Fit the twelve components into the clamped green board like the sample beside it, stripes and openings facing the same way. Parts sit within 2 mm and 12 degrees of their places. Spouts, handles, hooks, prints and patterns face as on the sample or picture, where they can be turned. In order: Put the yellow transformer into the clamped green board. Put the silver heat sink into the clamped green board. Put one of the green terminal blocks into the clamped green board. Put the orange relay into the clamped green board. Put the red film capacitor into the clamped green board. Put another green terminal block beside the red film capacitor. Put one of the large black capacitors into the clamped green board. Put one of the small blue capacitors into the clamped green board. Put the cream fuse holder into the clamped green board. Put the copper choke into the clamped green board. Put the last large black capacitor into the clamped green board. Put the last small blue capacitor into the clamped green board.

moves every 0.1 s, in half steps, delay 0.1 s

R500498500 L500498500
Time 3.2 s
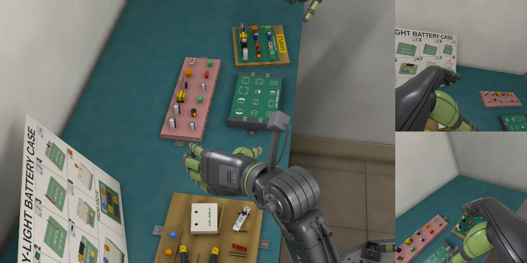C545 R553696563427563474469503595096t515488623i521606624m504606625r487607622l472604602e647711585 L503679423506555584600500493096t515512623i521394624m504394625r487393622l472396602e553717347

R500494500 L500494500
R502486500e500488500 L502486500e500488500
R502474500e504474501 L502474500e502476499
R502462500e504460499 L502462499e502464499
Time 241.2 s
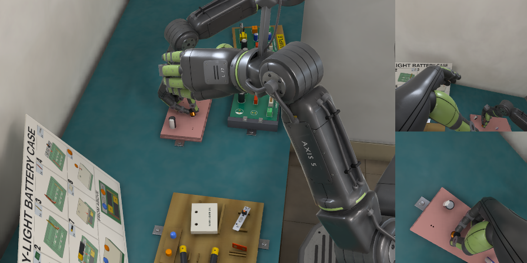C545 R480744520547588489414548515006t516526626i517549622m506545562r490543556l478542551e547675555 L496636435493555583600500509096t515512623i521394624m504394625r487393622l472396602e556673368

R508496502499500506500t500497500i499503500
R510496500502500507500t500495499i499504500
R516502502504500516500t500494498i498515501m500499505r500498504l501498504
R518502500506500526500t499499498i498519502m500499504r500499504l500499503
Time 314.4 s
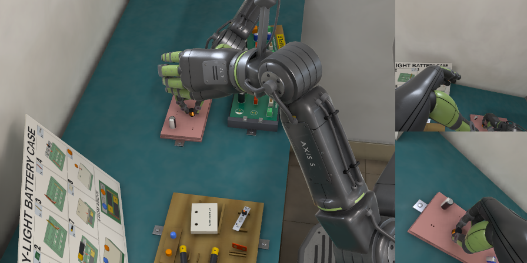C545 R482743520503600499402503518002t517535624i517558626m507545562r490543555l478542551e552668573 L495636435493555583600500509096t515512623i521394624m504394625r487393622l472396602e557673368

hold
hold
hold
hold
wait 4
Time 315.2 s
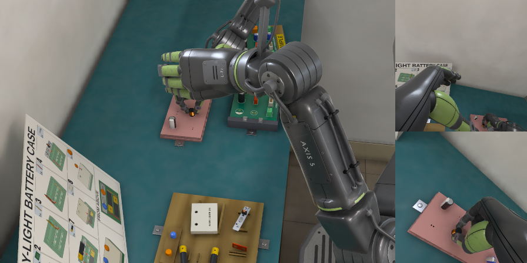C545 R482742520503600499402503518002t517535624i517558626m507545562r490543555l478542551e552668573 L495636435493555583600500509096t515512623i521394624m504394625r487393622l472396602e557673368

hold
hold
hold
hold
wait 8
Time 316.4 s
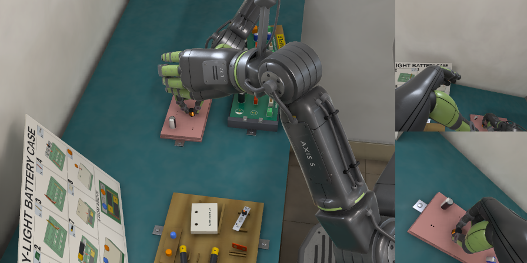C545 R482742520503600499402503518002t517535624i517558626m507545562r490543555l478542551e552668573 L495636435493555583600500509096t515512623i521394624m504394625r487393622l472396602e557673368

hold
hold
hold
hold
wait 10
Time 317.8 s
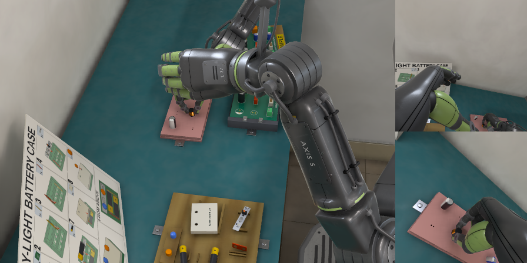C545 R482742520503600499402503518002t517535624i517558626m507545562r490543555l478542551e552668573 L495636435493555583600500509096t515512623i521394624m504394625r487393622l472396602e557673368

hold
hold
hold
hold
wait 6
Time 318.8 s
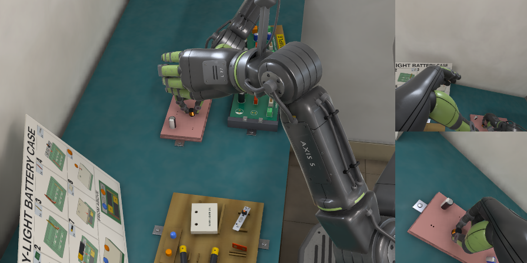C545 R482742520503600499402503518002t517535624i517558626m507545562r490543555l478542551e552668573 L495636435493555583600500509096t515512623i521394624m504394625r487393622l472396602e557673368

hold
hold
hold
hold
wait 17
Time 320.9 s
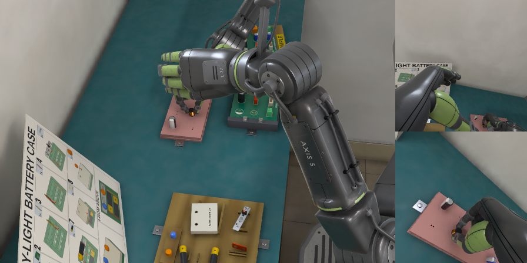C545 R482742520503600499402503518002t517535624i517558626m507545562r490543555l478542551e552668573 L495636435493555583600500509096t515512623i521394624m504394625r487393622l472396602e557673368

hold
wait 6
R489458503499502504500
hold
hold
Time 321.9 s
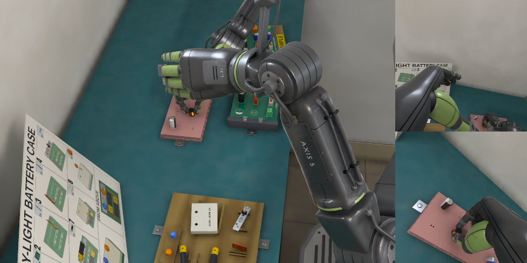C545 R482742520504600499402504519002t517535624i517558626m507545562r490543555l478542551e552668573 L495636435493555583600500509096t515512623i521394624m504394625r487393622l472396602e557673368

hold
hold
hold
hold
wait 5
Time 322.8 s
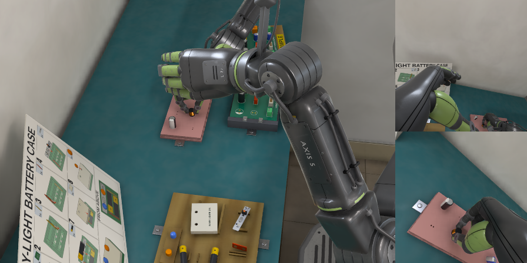C545 R482742520504600499402504519002t517535624i517558626m507545562r490543555l478542551e552668573 L495636435493555583600500509096t515512623i521394624m504394625r487393622l472396602e557673368

hold
hold
hold
hold
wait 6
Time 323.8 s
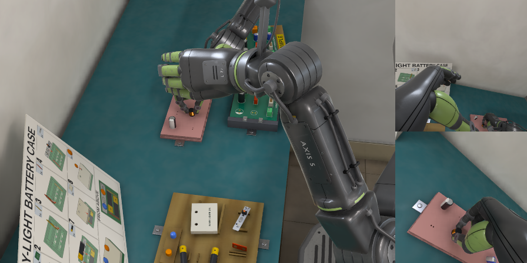C545 R482742520504600499402504519002t517535624i517558626m507545562r490543555l478542551e552668573 L495636435493555583600500509096t515512623i521394624m504394625r487393622l472396602e557673368

hold
hold
hold
hold
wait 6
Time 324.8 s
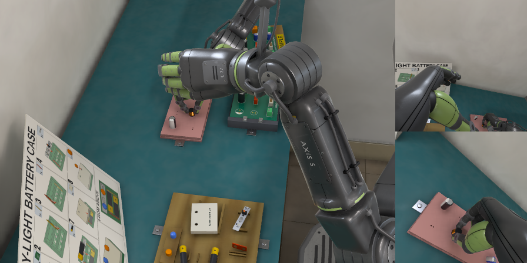C545 R482742520504600499402504519002t517535624i517558626m507545562r490543555l478542551e552668573 L495636435493555583600500509096t515512623i521394624m504394625r487393622l472396602e557673368

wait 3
R491462502
R491466502
R491470502
R491472502499500504500
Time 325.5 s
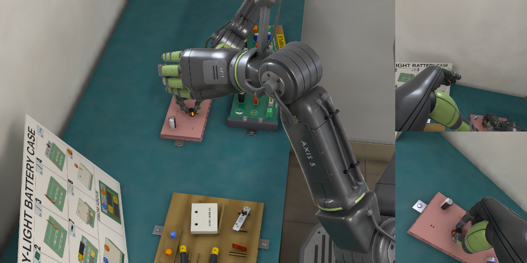C545 R482742520503600499402503519002t517535624i517558626m507545562r490543555l478542551e552668573 L495636435493555583600500509096t515512623i521394624m504394625r487393622l472396602e557673368

R491474502
hold
hold
R498486501500500502500t501522492i503479491e499490498
R502498500500500500500t500501500i500500501
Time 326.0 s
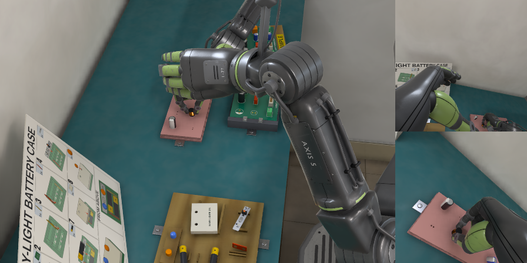C545 R482743520503600499402503519002t517535624i517557625m507545562r490543555l478542551e552669573 L495636435493555583600500509096t515512623i521394624m504394625r487393622l472396602e557673368

R502500500t500498500i499502500
R502500500499500498500t500496499i498504499
R500502500499500496500t499490499i498509498m500500502r500499502l500499501
R500502500500500494500t499490500i498510499m500497504r500498506l501498505
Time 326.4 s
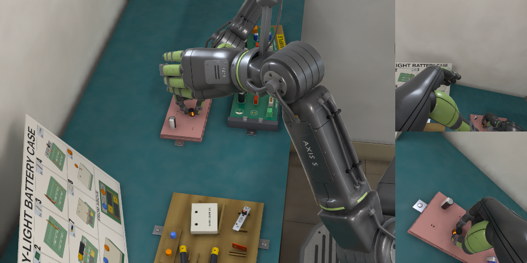C545 R482743520504600499402504519006t517532624i517561626m507545562r490543555l478542551e552668572 L496636435493555583600500509096t515512623i521394624m504394625r487393622l472396602e557673368

R502500500498500493500t499494500i499506500m500498508r500499504l500499504
R503500503498500493500t499499500m500498508r500497504l501498504
R503500503499500496500t500502500i500499500m500500506r500499505l501499504
R501500502499500496500m500500502l501499504
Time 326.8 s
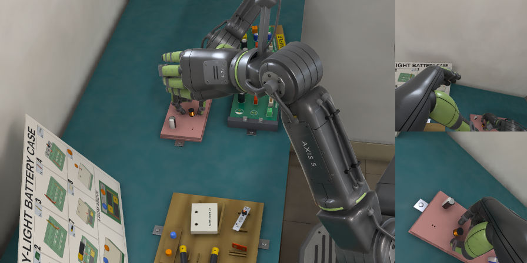C545 R482744520509600497402509519017t516524624i515569625m507543570r490541560l478540555e551669571 L495636435493555583600500509096t515512623i521394624m504394625r487393622l472396602e557673368

Rt500501500m500501502
Rr500500502
Rl500500501
Ri499499501m499501501
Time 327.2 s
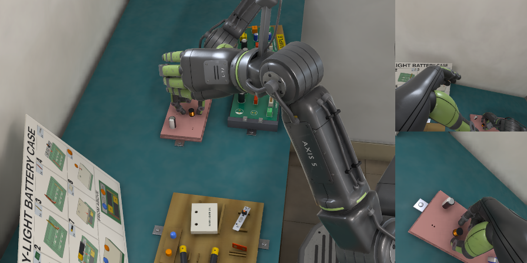C545 R482744520510599497402511519015t516525624i515568625m507543573r490540565l479539559e551669571 L496636435493555583600500509096t515512623i521394624m504394625r487393622l472396602e557673368

Rt499503501i499497501
Ri500496500
R505500503500500500500t500504500i501494500m500500501
Rt500506500i501493500
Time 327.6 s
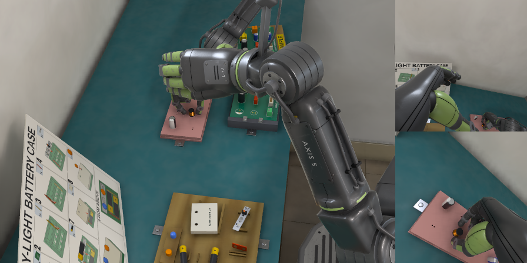C545 R482743520510599497402511519012t515528625i515566626m506544574r490540566l479539559e551669571 L496636435493555583600500509096t515512623i521394624m504394625r487393622l472396602e557673368

Rt500506500
R504500501t500505500i500494500
Rt500505500i500493500
Rt501508497i501491497m500500499
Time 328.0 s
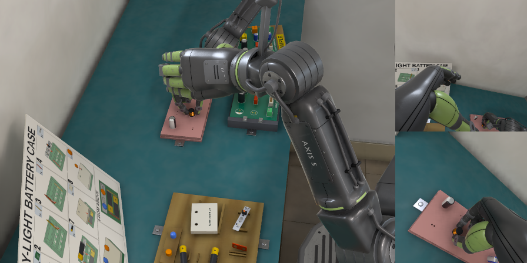C545 R482743520510599497402510519004t515533625i516560626m506544574r490540566l479539559e551669571 L496636435493555583600500509096t515512623i521394624m504394625r487393622l472396602e557673368

Rt503524491i505476489m500500497r500500498l500501498
Rt505537481i508464478r500500497l501500497
Rt506539479i509462476m500500497
Rt506540478i509461476m500500497r500500497l501501497
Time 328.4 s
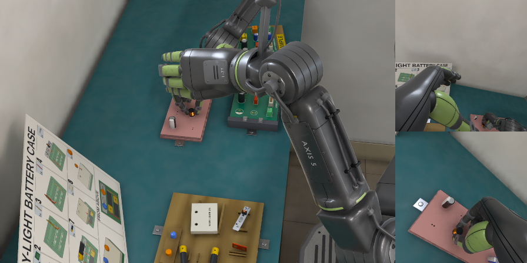C545 R482744520510599497402511518001t514535624i516558625m506544572r490540564l479539557e551669571 L495636435493555583600500509096t515512623i521394624m504394625r487393622l472396602e557673368

Rm500500497r500500497l501500498
Rm500500497l500500498
R506498501500500506500m500500497r500500497l500500498
R508496500503500513500
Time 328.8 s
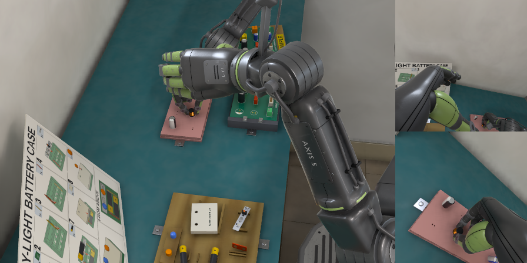C545 R482744520510599497402510518001t514535624i516558626m506544569r491540561l479539555e551669571 L496636435493555583600500509096t515512623i521394624m504394625r487393622l472396602e557673368

R511494499502500515500m500500497r500501497l500501498
R511494499502500515500
R509494498501500511500t507536480m500500497l500501498
Rt507535481m500500497r499501499
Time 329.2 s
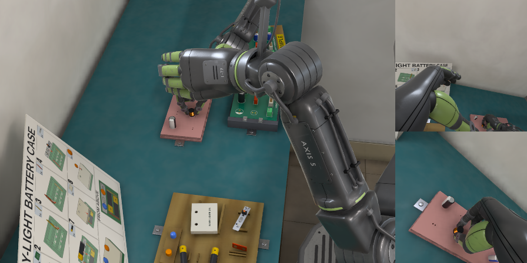C545 R483744520499600499402499519000t514538623i516560626m506544565r491541558l479540552e552669573 L495636435493555583600500509096t515512623i521394624m504394625r487393622l472396602e557673368

hold
hold
R509494498500500506500m500501499r500501499l500501499e500496500
R513492497503500513500e501498502
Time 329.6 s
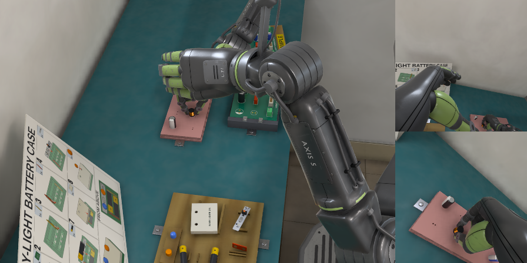C545 R483744520498600499402498519000t514538623i515561626m506544563r490542557l478541551e552669574 L495636435493555583600500509096t515512623i521394624m504394625r487393622l472396602e557673368

R513492497502500515500e503502505
R514492495502500515500t507532483r500501499e503506505
R512490495501500511500e501504502
Rt506529484i510455474e500500500
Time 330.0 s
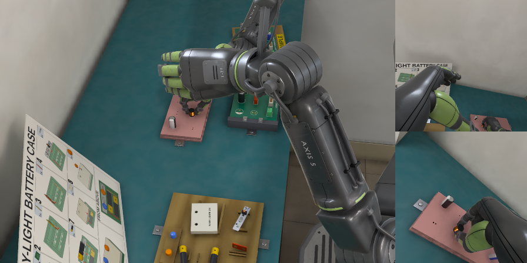C545 R484744520488599502403488519000t514542622i515564627m506545562r490543556l478542550e553670575 L495636435493555583600500509096t515512623i521394624m504394625r487393622l472396602e557673368

R507490496
Rt506528485i510453473
R507490496500498502500
R509490496500498506500
R512490495500500510500
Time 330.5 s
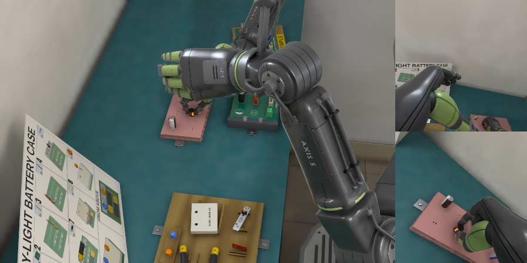C545 R484744520487599502403486519000t514542622i515564627m506545562r490543556l478542550e553670575 L495636435493555583600500509096t515512623i521394624m504394625r487393622l472396602e557673368

R514490493501500513500
R516490492501498513500
Rt506526486i510453473
R512488493
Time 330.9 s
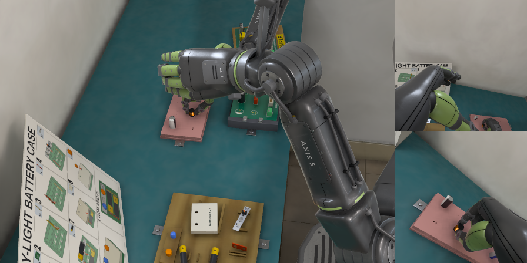C545 R485744520479598503404479519000t514544622i515566627m506545562r490543556l478542550e554672576 L495636435493555583600499509096t515512623i521394624m504394625r487393622l472396602e557673368

Rt505524487
Rt506529483i510452474
hold
R512488493500500502500
